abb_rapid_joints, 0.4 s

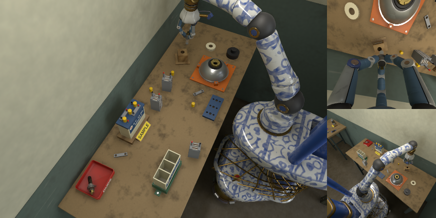R joints 17 35 -1 58 1 86 -95, 586 -166 191, 1 0 -100, 23 97 0, 16, tips 0 -15 146, 14 8 146, -15 8 146. Torso joints 409. Base. Camera 253 745 1043, 25 -47 -85, -90 -44 -2
MoveAbsJ [17.2,35.2,-0.7,58.0,0.6,86.3,-94.6], vmax, fine, tool0;
g_MoveTo 16.3;
Set_thumb [0.0,-15.4,145.9];
Set_index [14.0,7.8,146.4];
Set_middle [-15.0,8.0,146.0];
Set_torso [409.1];
Set_base [0.0,0.0,0.0];

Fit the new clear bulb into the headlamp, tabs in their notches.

MoveAbsJ [17.3,18.1,-3.0,82.7,1.1,78.8,-85.4], vmax, fine, tool0;
g_MoveTo 1.3;
Set_thumb [0.0,-5.8,141.2];
Set_index [0.3,0.9,138.7];
Set_middle [-1.9,1.1,139.0];
Set_base [0.1,-0.1,0.0];
